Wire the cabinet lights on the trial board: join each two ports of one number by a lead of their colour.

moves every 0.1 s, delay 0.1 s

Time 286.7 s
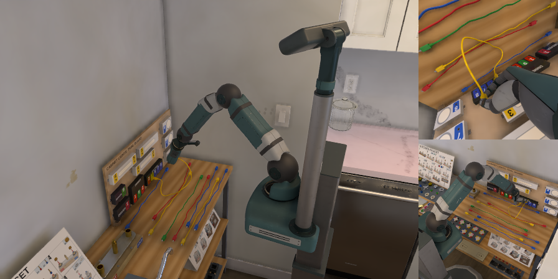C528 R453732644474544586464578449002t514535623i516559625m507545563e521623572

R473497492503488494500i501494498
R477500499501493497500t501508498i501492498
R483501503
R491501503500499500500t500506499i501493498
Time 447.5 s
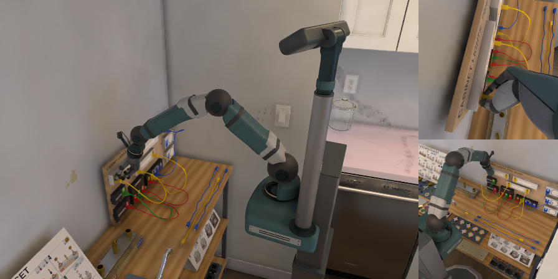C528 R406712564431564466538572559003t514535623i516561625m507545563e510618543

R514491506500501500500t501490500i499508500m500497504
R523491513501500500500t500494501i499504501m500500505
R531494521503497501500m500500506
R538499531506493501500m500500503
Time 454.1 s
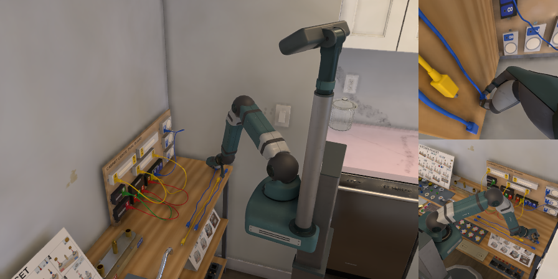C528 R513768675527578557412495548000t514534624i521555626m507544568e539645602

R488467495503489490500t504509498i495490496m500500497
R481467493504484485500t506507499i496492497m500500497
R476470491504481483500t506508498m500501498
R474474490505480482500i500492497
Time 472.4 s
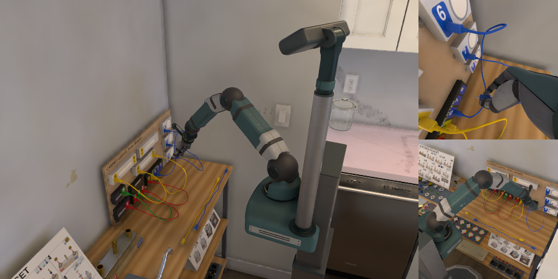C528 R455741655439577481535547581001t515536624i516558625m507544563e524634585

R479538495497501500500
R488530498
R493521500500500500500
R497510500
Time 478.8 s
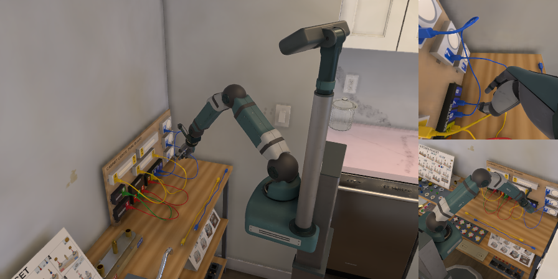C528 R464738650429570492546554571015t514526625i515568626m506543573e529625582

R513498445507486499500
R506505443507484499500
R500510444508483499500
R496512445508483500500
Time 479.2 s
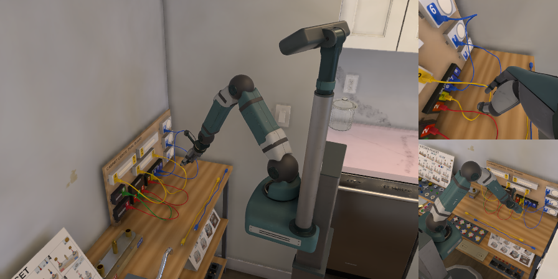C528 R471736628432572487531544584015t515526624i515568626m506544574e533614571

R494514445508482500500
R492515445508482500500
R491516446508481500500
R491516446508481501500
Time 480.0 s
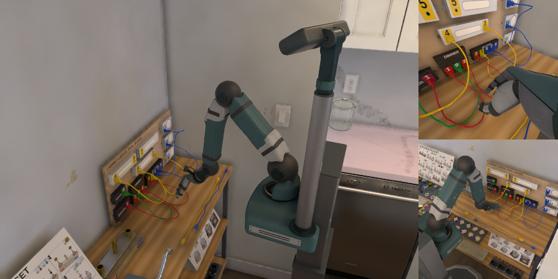C528 R466749582444578472480520596015t515526624i515568626m506544574e518617561

R495516445507481502500
R499515445507481502500
R505514446507482502500
R511513448506483503500
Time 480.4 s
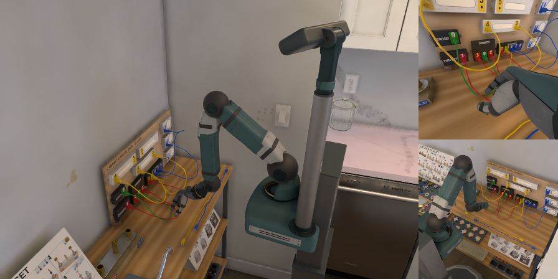C528 R464756557452581465450507586015t515526624i515568626m506544574e505627550

R518511456505486503500
R523509465503489502500
R520508475502492501500
R514508483501495500500
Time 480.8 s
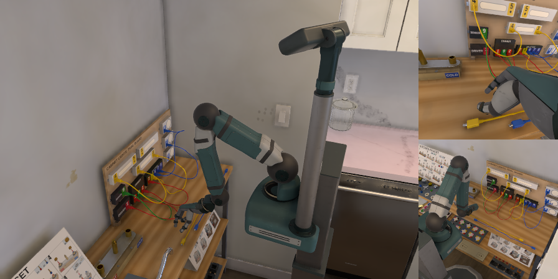C528 R471761541456582463435500576015t515526624i515568626m506544574e499633544

R508505491500498500500
hold
hold
hold
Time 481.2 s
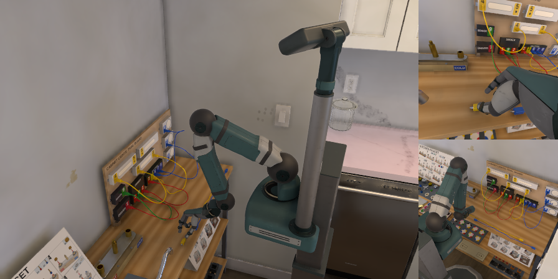C528 R475763536458582461432499573015t515526624i515568626m506544574e496637542

hold
R500505496500499500500
R500510492500498500500
R500513493500498500500
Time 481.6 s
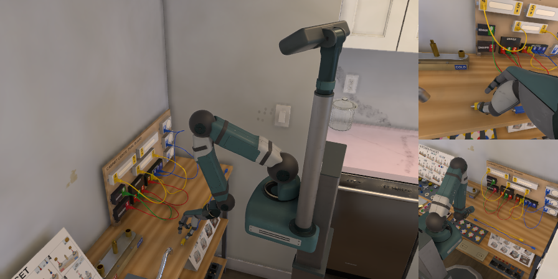C528 R475765535458582461431500572015t515526624i515568626m506544574e495639540

R501512495
R501510498500499500500
R500507499
R500504500
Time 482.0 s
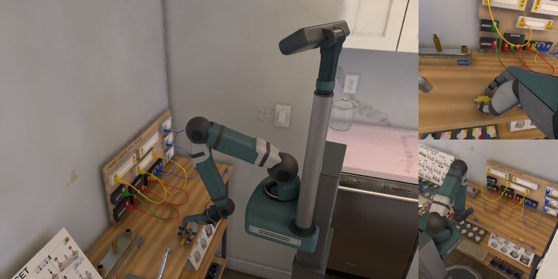C528 R475769533459582460430499571015t515526624i515568626m506544574e493643540

hold
hold
Rt500505500i500494500
hold
Rt499505500i500494500
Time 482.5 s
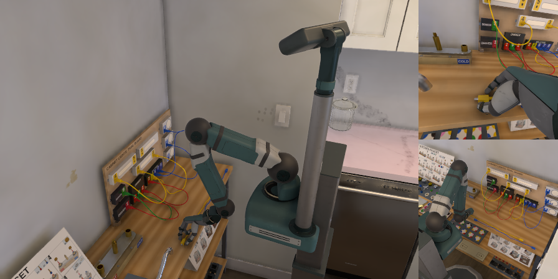C528 R476770533459582460430500571013t516527624i515567626m506544574e492644540

Rt499504500i500494500
Rt499504500i500494500
Rt500505500i501493500
Rt500504499i501495499
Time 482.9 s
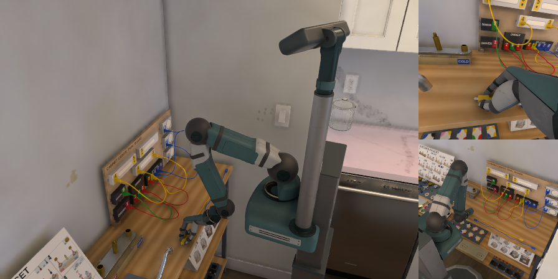C528 R476769533459582460430500571005t516532625i516559626m506544574e492644540

Rt501510497i502490496m500500498
Rt501513495i502487494m500500497
Rt500508497i501493497m500500497
Rm500500497
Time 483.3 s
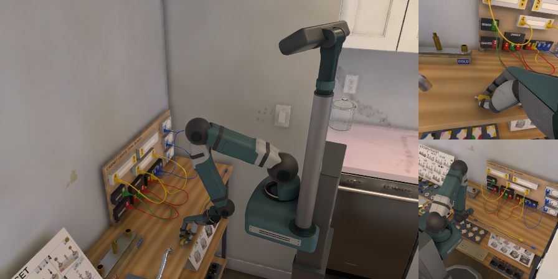C528 R475770533459582460430500571002t516533624i516557625m506544572e492645540

Rm500500497
R498496501m500500497
R494488502
R487479503499501499500m500500497
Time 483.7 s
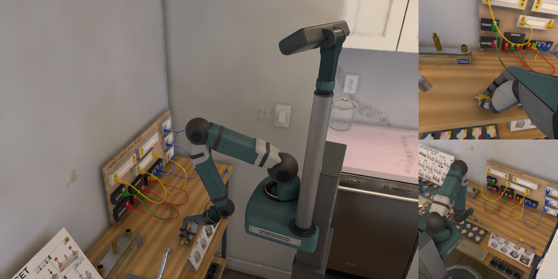C528 R475769533459582460430499571002t516533624i516557625m506544569e492644540

R478473503496503499500
R471470508494507498500
R469468516491511496500m500500497
R474467526490515495500
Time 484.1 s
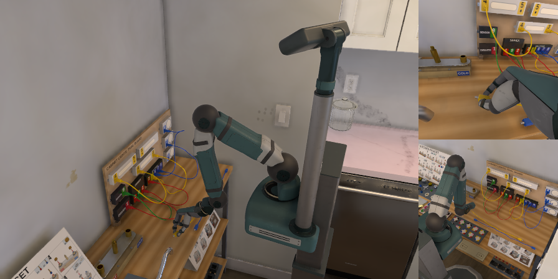C528 R465757536458580458435506576002t516533624i516557625m506544566e504624540

R484467534489518495500t500509498i501492498
R492468537489519496500t501511497i502490497m500501498
R496469538489520496500t501512496i502488495
R498470538489520496500t501514496i502486495
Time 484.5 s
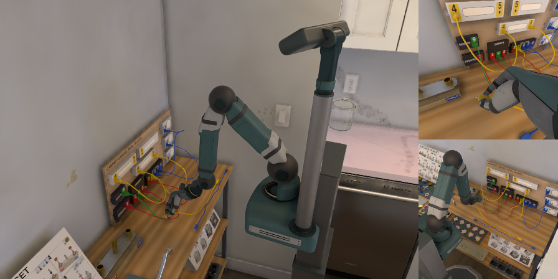C528 R458742550451576456458524588002t516534624i516557626m506545563e519611544

R498471538489520496500t501516495i502485494
R497471538489521496500t501517494i503484494
R495471539489521496500i503483493
R492472539489520496500
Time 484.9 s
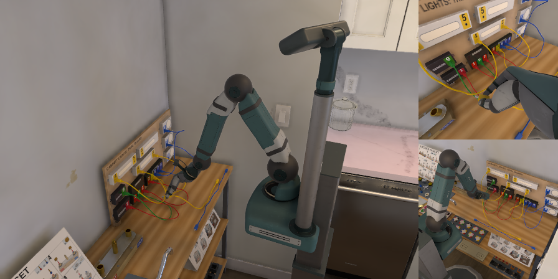C528 R457729566442571460488541590002t516534624i516557625m506545562e531603545

R489473539489520497500
R484474540490519497500
R477475540490518497500
R469479537491517497500
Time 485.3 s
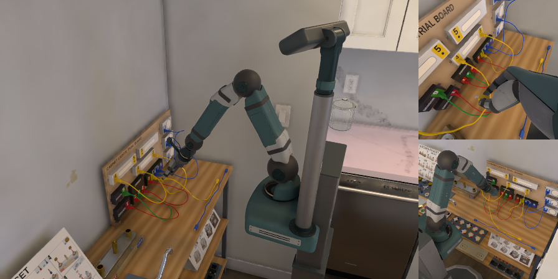C528 R451717583434568467516555582002t516534624i516557625m506545562e535602548

R461485533491514497500
R459491526493511497500
R461497519495507499500
R468500513498503500500
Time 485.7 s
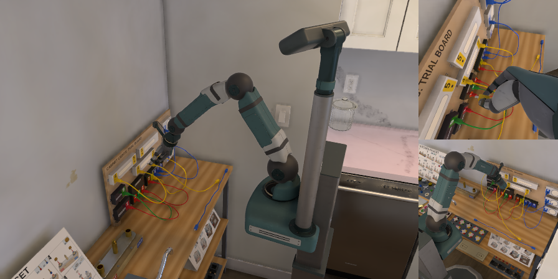C528 R434712596431567472533564570002t516535624i516557625m506545562e525609554

R478502508
R487501504
Rt501514495i502486494
Rt500508497i501491497
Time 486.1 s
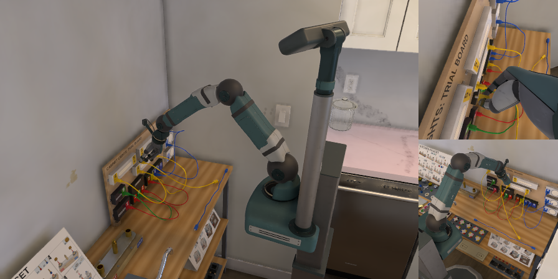C528 R426712600431567472534564568002t516535624i516557625m506545562e521613556

Rt500507498i501493498
R500500500
hold
hold
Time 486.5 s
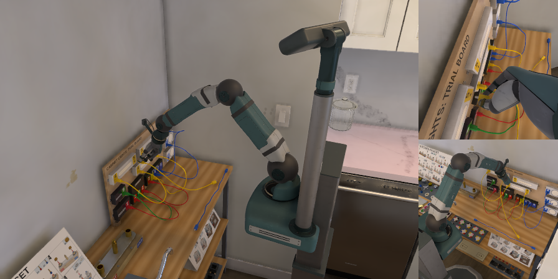C528 R426712600431566472534564569003t516534624i516557626m506545562e521613556

hold
R497501502497502496500
R494502503495503493500
R495502503496502495500
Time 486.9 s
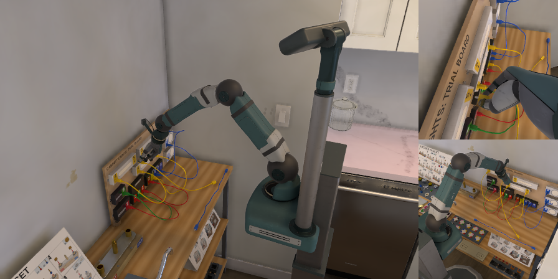C528 R426712600432567472536565567003t516534624i516557626m506545562e520614556

R498501501498501498500
hold
R501499499500500500500
R500500500
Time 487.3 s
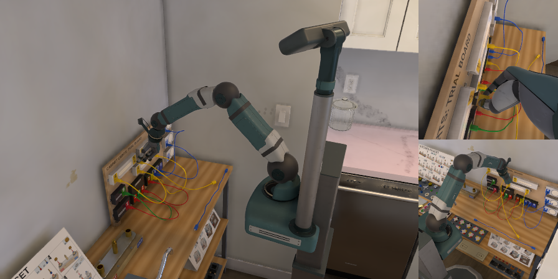C528 R424713601434570471541565564003t516534624i516557626m506545562e518616557

hold
hold
R498499501
R496499502
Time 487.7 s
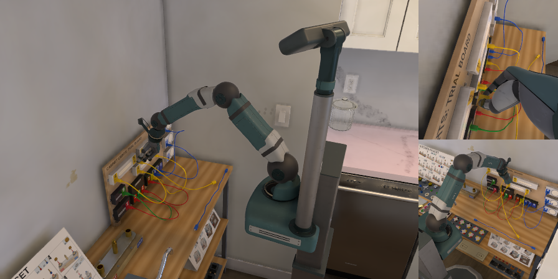C528 R424713601434570471541565564003t516534624i516557626m506545562e518616557

R495500502
R495500501
R496500501
R496499501
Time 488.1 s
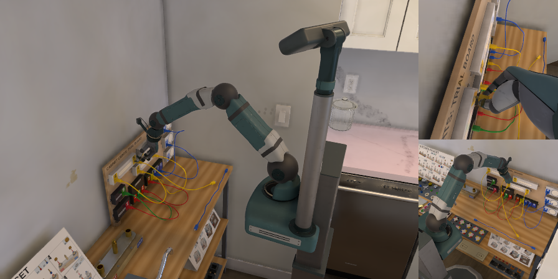C528 R422713601434570471541565564003t515534624i516558626m506545562e516618558

R496499501
R495499500t504509498i502490497
Rt504510497i502489496
Rt504512496i502487495
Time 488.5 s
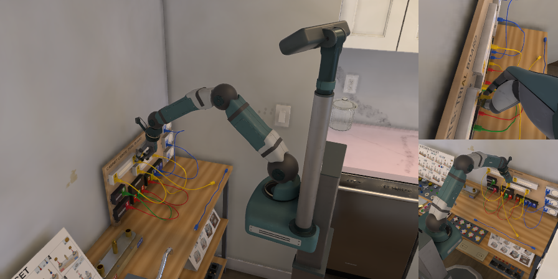C528 R421712601434570471541565564002t514535624i516558626m506545562e516618558

Rt504514495i502485494
Rt505515495i503484494
Rt505516494i503483493
hold
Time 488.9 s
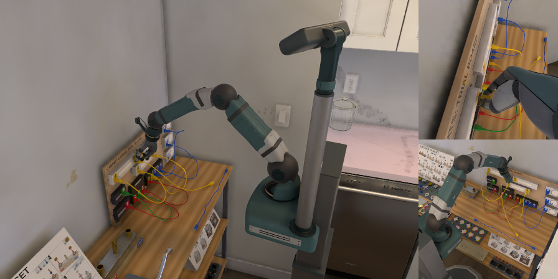C528 R421712601434570471541565564001t515535624i516557625m506545562e516619558

hold
R497501501t505523491i505476489
R496501501t505526489i505473487
R494500501t506527488
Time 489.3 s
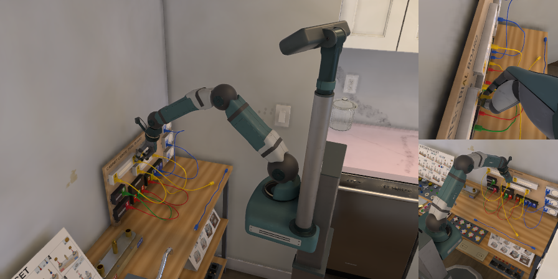C528 R421712601434570471541565564001t514535623i516557625m506545562e515619558

R491499501i506472486
R489499501t507526489
R489500502
R491499501
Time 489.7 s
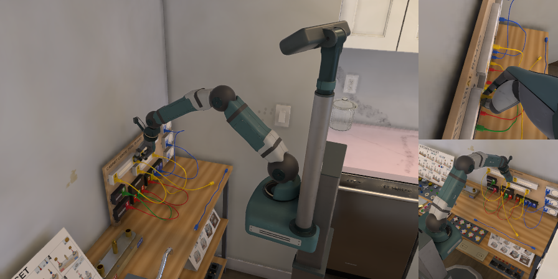C528 R419712602435570470541565564000t513537623i516558625m506545562e514620559

hold
R497501501
R500502501t511524490
R500502501
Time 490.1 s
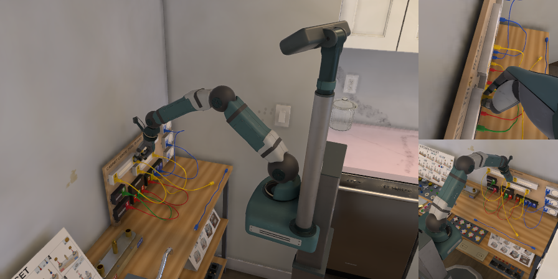C528 R419712602434570471541565564000t512537623i516558626m506545562e514621559

hold
hold
R499500500t508519493i504479491
Rt502506498i501494498
R500500500t500499500i500501500
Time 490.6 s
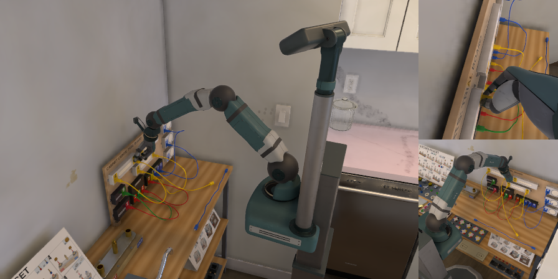C528 R419712602434569471540565564000t513536623i516557626m506545562e514620559

R501499501t500497500i500503500
R506495502500501500500t500495500i499505499m500500501
R514491504t502490500i499510499m500500502
R524491508502499500500t502492501i499508500m500499507
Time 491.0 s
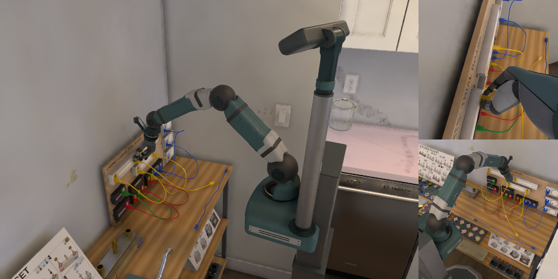C528 R420712602434569471541565564005t512533623i516561625m506545563e515619558

R532494512504495500500t502496501i500504500m500499504
R539502516507489500500m500499507
R541509518510484499500i500499500m500501504
R540512519512481499500m500501504
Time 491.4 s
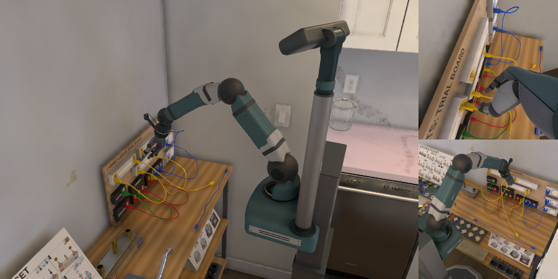C528 R433710607436571470535561571016t515525624i515568625m506544569e524612558

R537514518513479498500m500500502
R535515517514478497500
R533515516515479497500m500500502
R531515516515479496500m500500502
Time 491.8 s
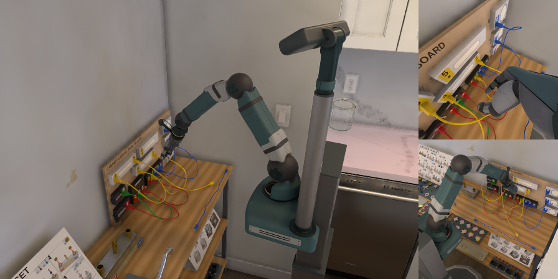C528 R450716613448579467512545588015t515526624i515568625m507544573e531609560

R529516515515479495500
R527516514515479494500
R527516513516479494500
R526516512516480493500
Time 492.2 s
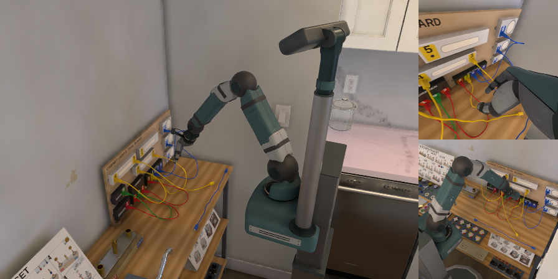C528 R463723619464589472486524596015t515526624i515568625m507544574e534608563

R526516512516480492500
R525516512516480492500
R525516511516481491500
R526517511516481491500
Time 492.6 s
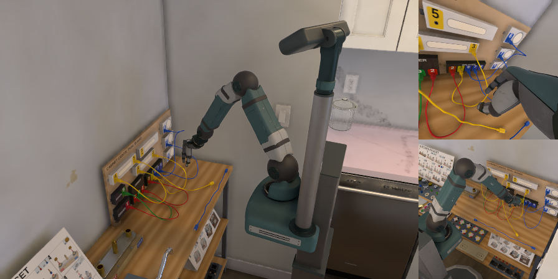C528 R475730625482597487458505591015t515526624i515568625m507544574e536609567

R526518511517482490500
R526519511517482489500
R526520511517483489500
R527521511516484488500
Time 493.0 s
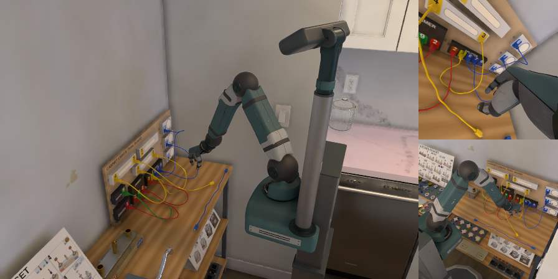C528 R488739631500599511432492573015t515526624i515568625m507544574e536613573

R528523512517484487500
R528527512517485487500
R527529513516486487500
R523530512513489488500
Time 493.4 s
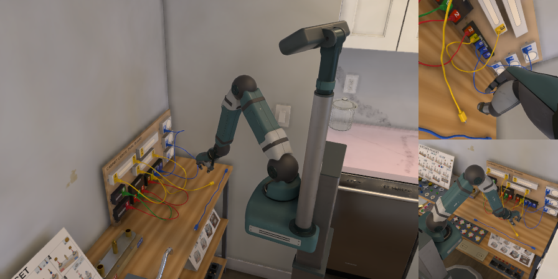C528 R500750636513592536416491553015t515526624i515568625m507544574e535620582

R519529510511491490500
R512524508507494494500
R506518506504498497500
R503510503
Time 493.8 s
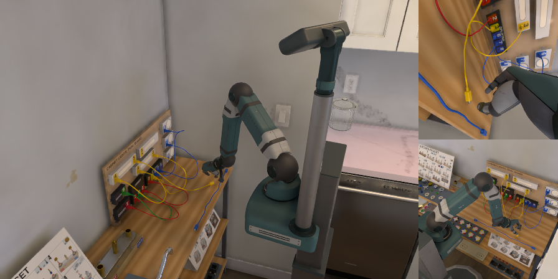C528 R507760640519585550409496542015t515526624i515568625m507544574e534628588

hold
R500500500500500500500
hold
hold
R497505496500499500500
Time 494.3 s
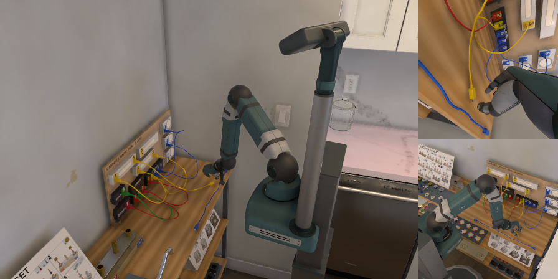C528 R508762641520584551409496542015t515526624i515568625m507544574e534631590

R494510492500498500500
R494513493500498500500
R496513495
R498511497
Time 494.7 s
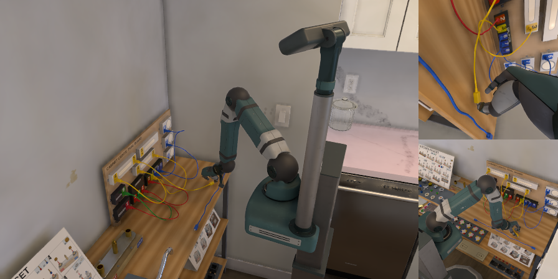C528 R506766639519584551408496540015t515526624i515568625m507544574e531634591

R499509499
hold
hold
Rt501500500
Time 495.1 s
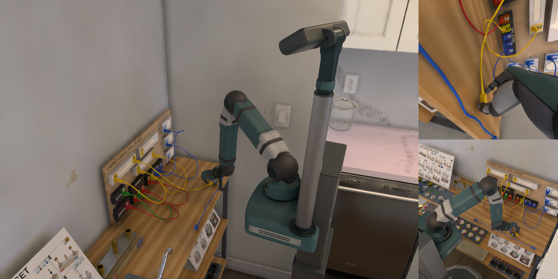C528 R505770638518584551408496539015t514526624i515568625m507544574e530637592

hold
Rt501505500i500496500
hold
Ri500495500
Rt501504500i501495500
Rt501504500i501495500
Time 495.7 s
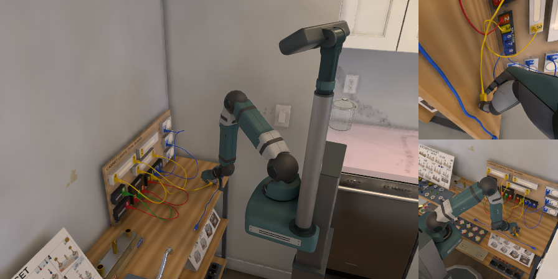C528 R505770638518584551408496539009t514530624i515564625m507544574e530637592

Rt500504500i500495500
Rt500505500i500495500
Rt501503499i500497499
Rt502509497i502491497m500500498
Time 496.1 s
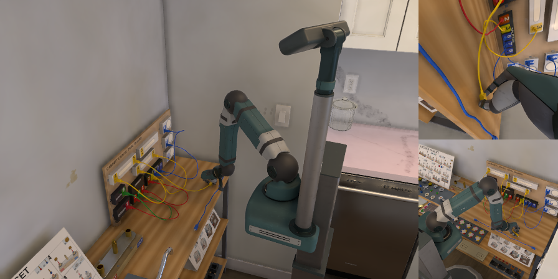C528 R505769638518584551408496539004t514533625i516559626m507544575e530637592

Rt502513495i502488495m500500497
Rt501507498i501494498m500500497
Rt501508498i501493498m500500497
R500499500m500500497
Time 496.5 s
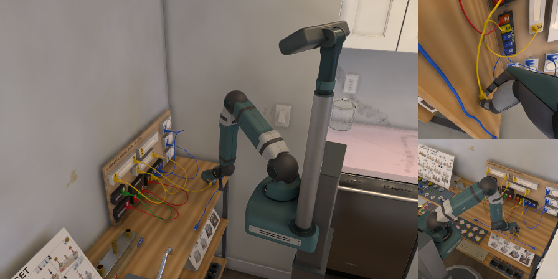C528 R505770638518584551408496539002t515534624i516558625m507544572e530637592

R500490500m500500497
R499480499500499499500
R494471495501495496500m500500497
R487465492502490493500
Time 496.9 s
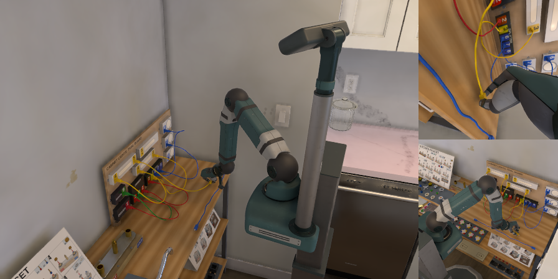C528 R505764638518584552408497538002t515534624i516558625m507544568e531630588

R479464488503485489500m500500497
R473465485503481487500
R470470483504479486500m500500497
R468474483504478486500t502509497i501491497
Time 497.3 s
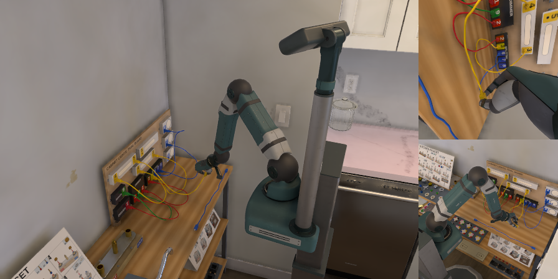C528 R495748633518578560402512515002t514534624i516558625m507544565e532617576

R469476483504478486500t502511497i502489496m500501498
R469476484505478487500t502513496i502487495
R470477483505477487500t502515495i502486494
R470477484505477487500t502517494i502484494
